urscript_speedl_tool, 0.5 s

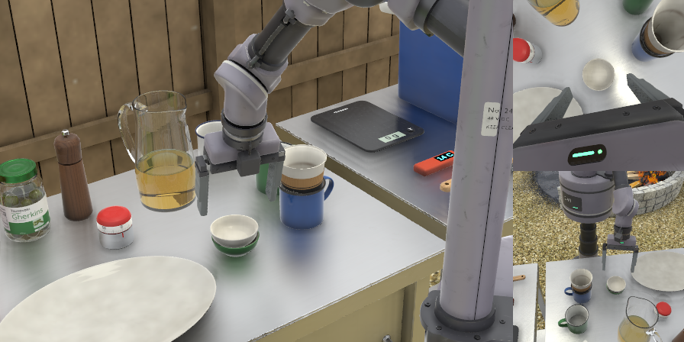R -55 688 1153, -11 95 29, 94 0 34, 110. Camera 1708, -2 48 88, 100 3 0

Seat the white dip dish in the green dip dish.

speedl(in_tool([-0.025, 0.001, -0.059, 0.00, 0.00, 0.00]), a=5)
rq_move(0)
